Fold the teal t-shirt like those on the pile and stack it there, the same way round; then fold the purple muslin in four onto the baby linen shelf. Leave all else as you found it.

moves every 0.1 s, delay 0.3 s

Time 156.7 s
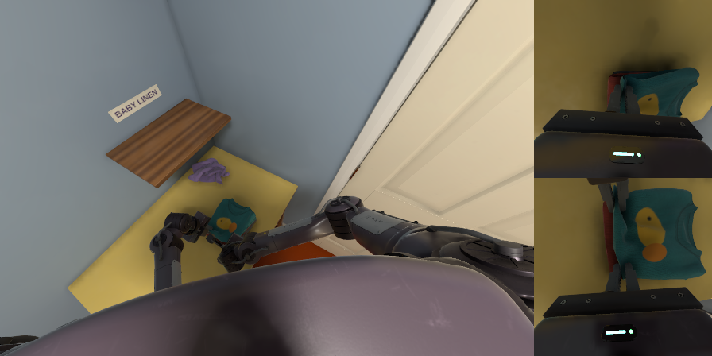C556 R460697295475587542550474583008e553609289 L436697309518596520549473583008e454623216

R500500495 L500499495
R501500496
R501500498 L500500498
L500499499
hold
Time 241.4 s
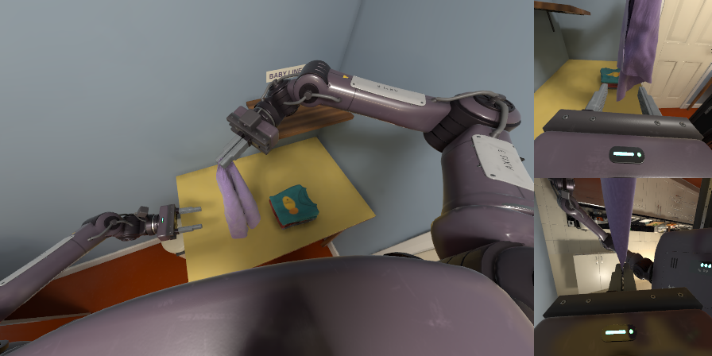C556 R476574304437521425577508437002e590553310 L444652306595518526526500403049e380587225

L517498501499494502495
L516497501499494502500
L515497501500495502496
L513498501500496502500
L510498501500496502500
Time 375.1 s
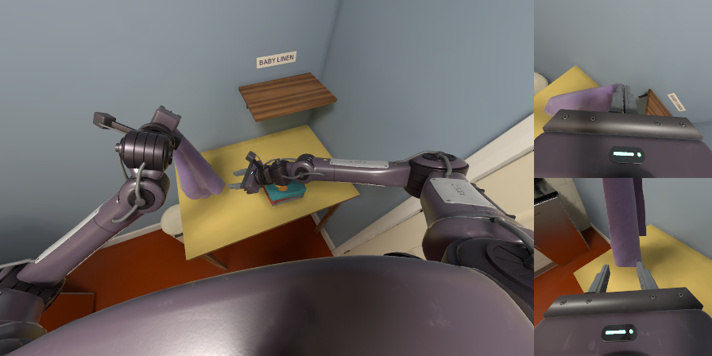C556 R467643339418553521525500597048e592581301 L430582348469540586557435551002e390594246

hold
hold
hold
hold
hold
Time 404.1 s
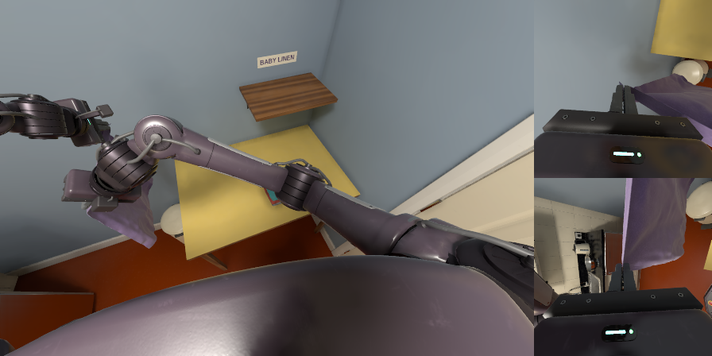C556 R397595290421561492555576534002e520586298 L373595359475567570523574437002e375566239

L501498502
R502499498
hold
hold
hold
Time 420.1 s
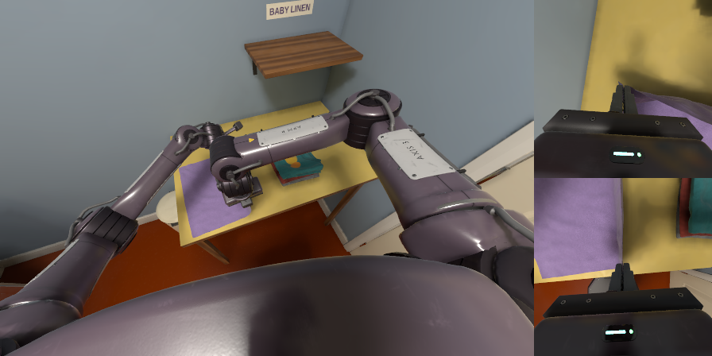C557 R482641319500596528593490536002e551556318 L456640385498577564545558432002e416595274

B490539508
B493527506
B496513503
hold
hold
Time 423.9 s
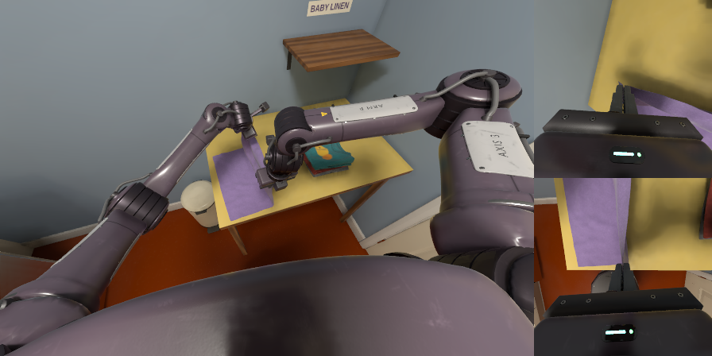C556 R503631327486596524593504538002e583545313 L481627394502576565545557432002e432589285

R488505494e488500504 L486506494500500498500
R487506493 L486508493500500498500
R487507494500499500500 L484508493500500498500
R486508494 L484509493
R486509492500499500500 L483511492500500498500
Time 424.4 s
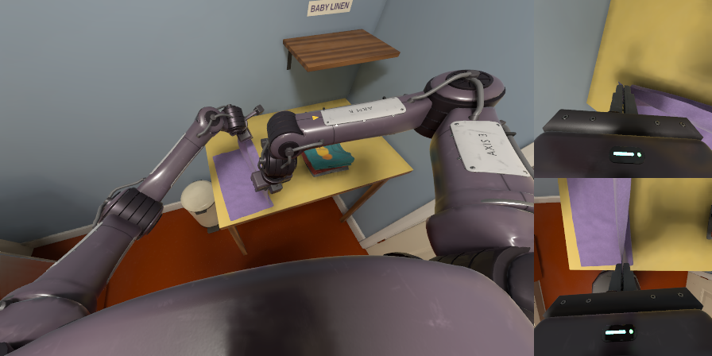C556 R499633325486596524592504538002e579545314 L476629393504576565546556431002e428591282

R485510492 L482511492
R484511492501499500500 L482512492500500498500
R485512492 L482513492499500498500
R485512493500499500500 L482514491499500498500
R485512493 L483514492500500498500
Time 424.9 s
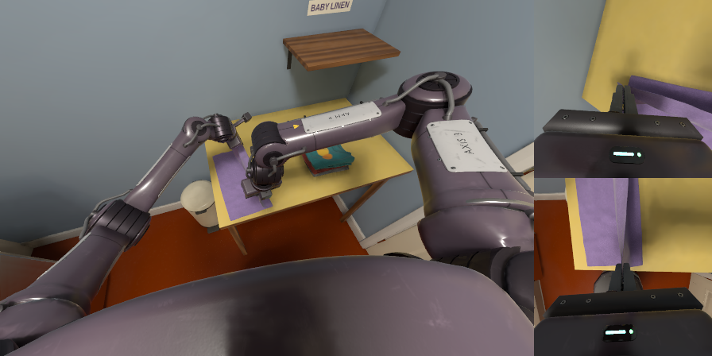C556 R492638322486596524592504540002e570548317 L467635389506576565547555431002e420595277

R486513492 L484515492500500498500
R486514492 L484515492499501498500
R486514493 L484516492499501498500
R487514493e483508499 L484516493500500498500
R488514494e484506499 L485517493500500498500
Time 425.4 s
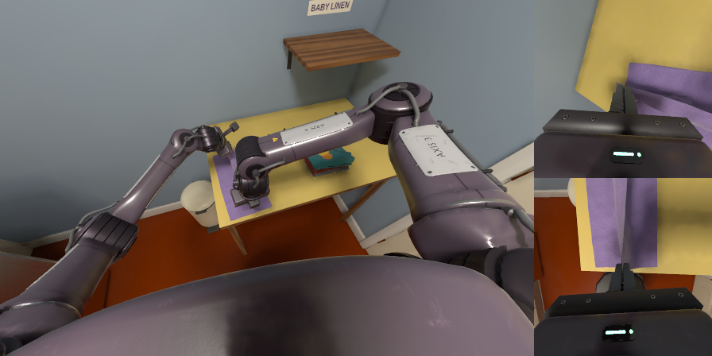C556 R483646318486596524591503541002e558555318 L456644385510576564550552431002e413598269

R489514494 L487516493
R490514494 L488515494499500499500
R492513494 L490514495499500499500
R493512495 L491513495499501499500
R493511496 L491512495500501499500
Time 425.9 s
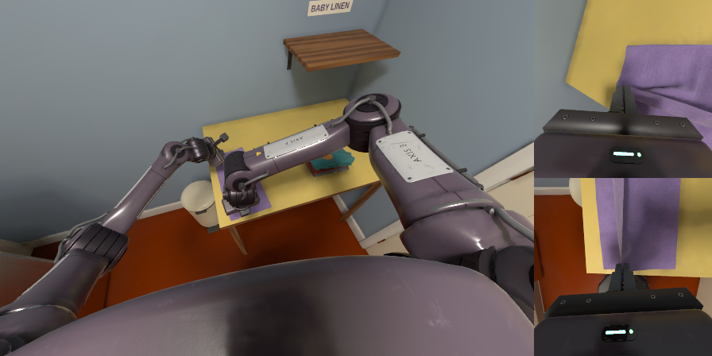C556 R475655315486596524591503541002e550560317 L448654381513576563551550430002e410600265

R494509496 L493509496500500499500
R497505497 L497505497
hold
L501499499
hold
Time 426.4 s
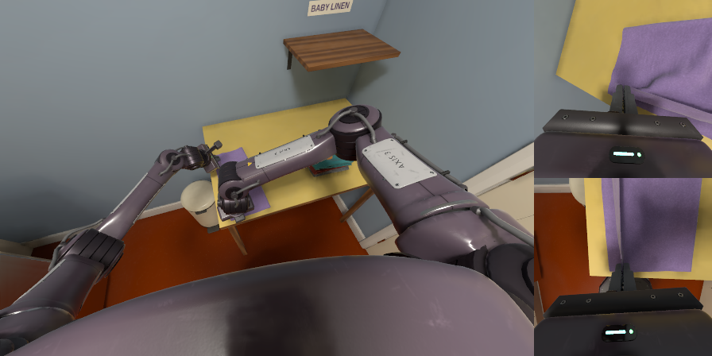C556 R471661313486596524591503541002e546564316 L443661379515577562551548429002e408601263

hold
hold
hold
R501499500
L501498500
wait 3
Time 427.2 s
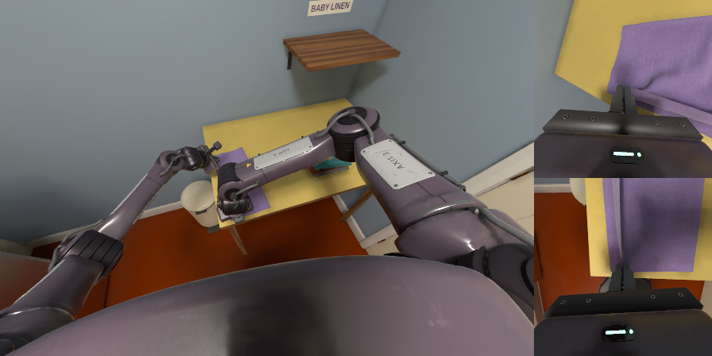C556 R471661313486596524591503541002e546564316 L443661379515577562551548429002e408601263

R501500499 L498501498
L495503497
R500501498 L494503497
R500501498500499500519 L495502497500500500510
L497501498
R501499499500500501528 L499499499500499500516
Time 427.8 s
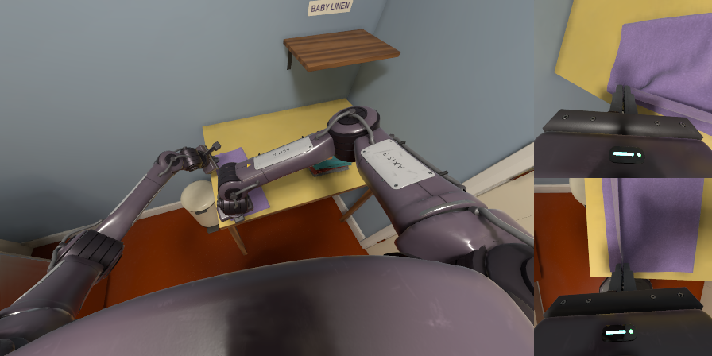C556 R471661313486596524591503541002e546564316 L442662379515577562551548429002e408601262

L500498499
hold
hold
hold
hold
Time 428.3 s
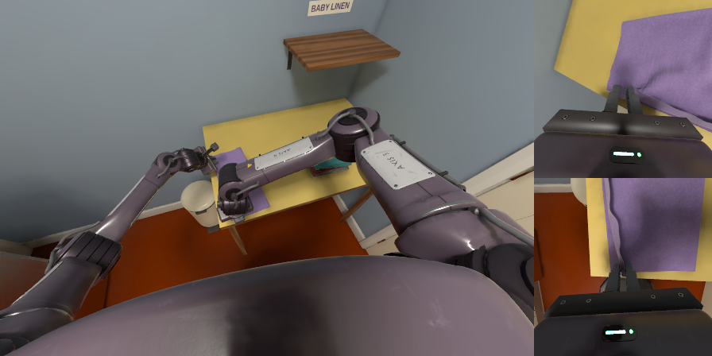C556 R471662313485596523591504541017e546564316 L440662379515577562552548429018e407601262

hold
R500499499
R499499499e498505498 L500498499
R498499499e501509498
R497500498e500509498 L500497500500500501504
R496499498e497506498 L499496500
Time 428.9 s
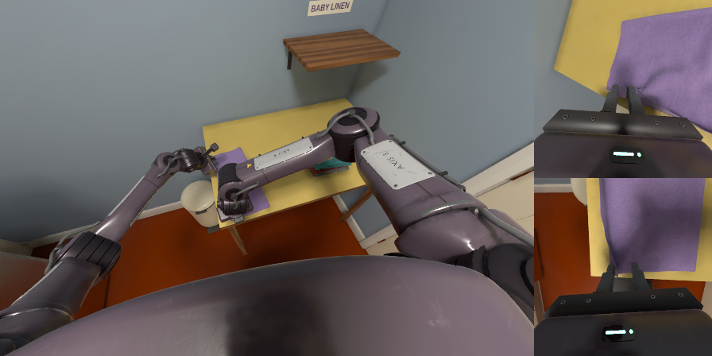C556 R470662312485596524591504541030e546565316 L440662379514577562552548429018e407601262

R494498497500499501500e496501499 L498495500500500500508
R492497496e495501499 L497494501500500500500
R491496496500499501500e495501499 L497493501500500501503
R492495497499499502500e495499499 L497492500
R494494498499499502503 L498491500499500501504
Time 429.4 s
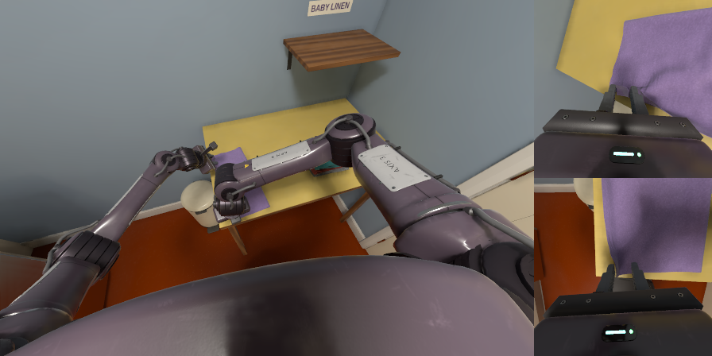C556 R468662312484596523591505542030e545568315 L439661379514577562552548429026e407600262

R498493498500498501500 L500491499498501502500
R500491499500497500508 L502489498497501503504
R502489502500496500500 L502486496496501504500
R503486503500495500504 L504484495495501504505
R504482504500495500500 L506483493495501504500
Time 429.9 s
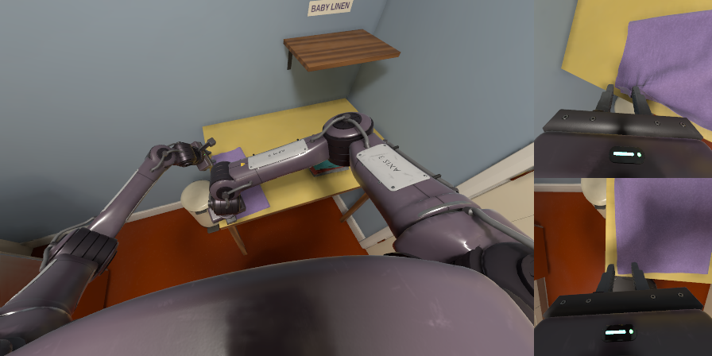C556 R464659311482596522589507544035e544567315 L437657379512579560550548428037e406599263

R504480505500495501504 L507480492495501504504
R506478506500494500500 L508479491495501504500
R508475507500495500504 L510477491495501505504
R509473508500495500500e513482503 L511475490495501505500
R510474509500495500500 L511475490495501504500
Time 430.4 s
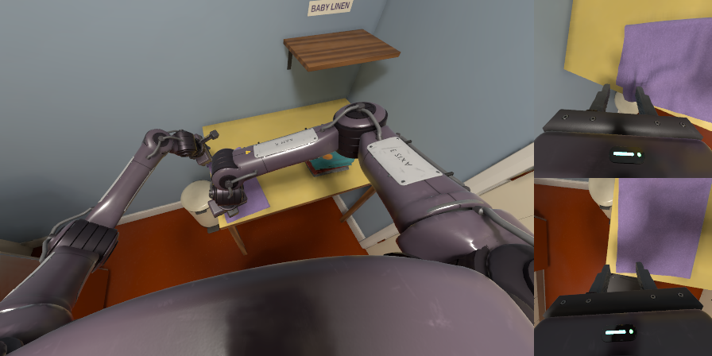C556 R465650313479596520585507553046e548562317 L440648376507585553545545423046e407596267

R507484506 L508485493
R503495501 L503495497499500501500
L500499499
L500499499
hold
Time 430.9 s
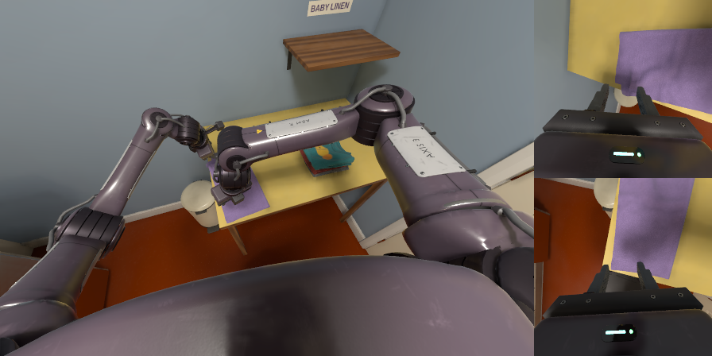C556 R469639317478596518580507559050e554554318 L444637372502588547541542419050e410593273

hold
hold
L502500498
hold
hold
hold
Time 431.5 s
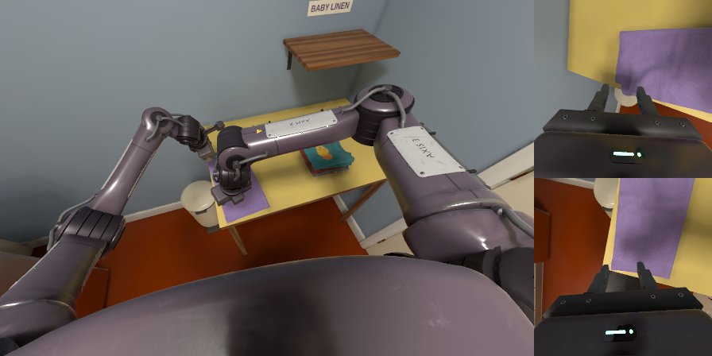C556 R469639317478596518581507559050e554554318 L444638372502589546541542419050e410593273

R505497503500496500500 L501496496498501499500
R509495507500493499503 L502492493496501499500
R510494510500492499500 L503491493496501499500
R511494511501491499500 L503491492495501499503e502490510
R512493512501490499500 L503490491495501498500e498483512
R512493513500490499500 L503489491494501498504e493476512
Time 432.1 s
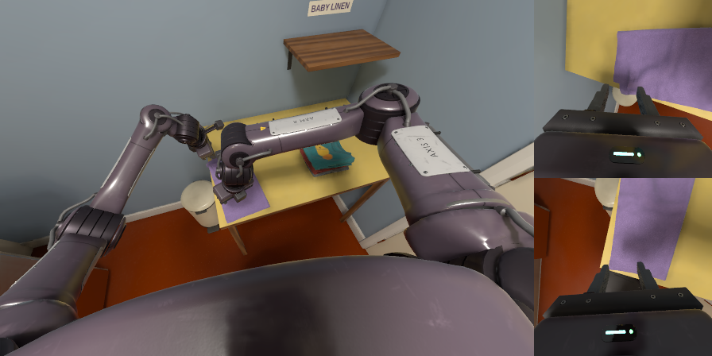C556 R471638319478596517577507563050e557553318 L444636371504590544541539417050e411592274

R512493514500489498500 L504488491494501498500e488466513
R512493514501488498503 L503489489493501498500e485459512
R512493515501487498500 L501490487493501498500e489461511
R511493515500487498500 L501491487492501498503e494467509
R510493516500487498500 L503491488492502498500e499471509
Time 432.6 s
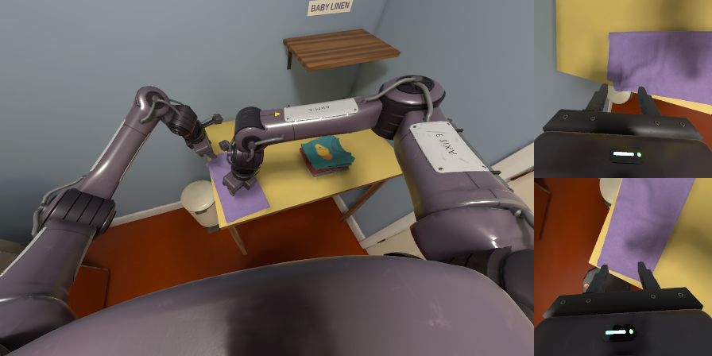C556 R477634326477597513564504577053e564550318 L446631367508594535540529413054e408581279

R510493516501486498503 L503491488492502498500e502473509
R509493517501486498500 L504492488492502498500e503475507
R507494516500486498500 L503494488492501498503e505478507
R505494516500485498500 L503495488492501497500e506481507
R504494515501485498500 L503496489492501497500e508484507
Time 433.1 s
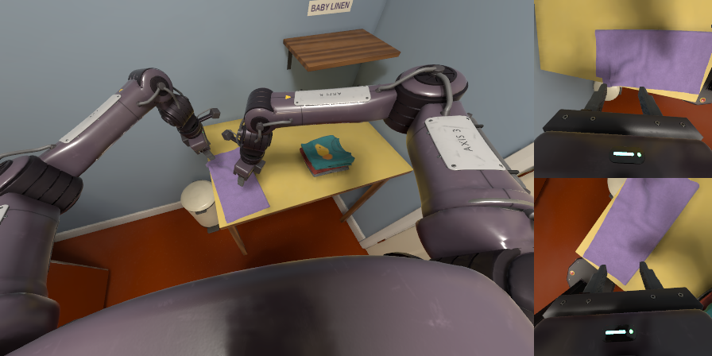C557 R483630336478597508540501592059e568544317 L447626360512597519538513409057e403561283

R503495515501485499500 L503498490495501499500e506489505
R502495515500485499500 L504499491498501500500e502493501
R502495514500485498500 L505499491e500495500
R501495514501485498500 L505498492e500495500
R501496514501486499500 L506499493e502497503
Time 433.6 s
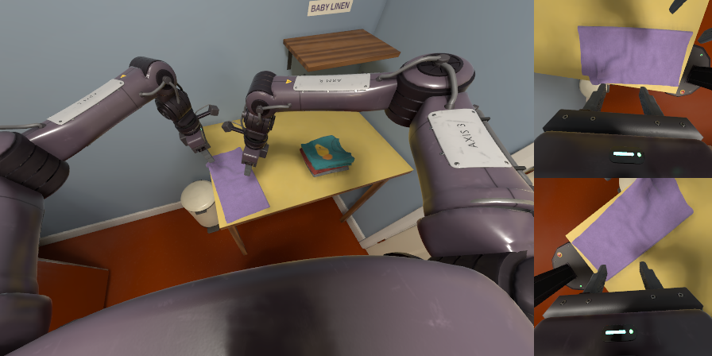C557 R485628346480598502512500599059e565541317 L448625355516599506537500407060e404553285

R500496513500487499500 L507500494500500501500e504496504
R500496513500487499500 L507499494e503495504
R500497512501488499500 L507499494e503496503
R499497510501489499500 L506499495e503496502
R499498509500490499500 L506499496500500500500e504494503
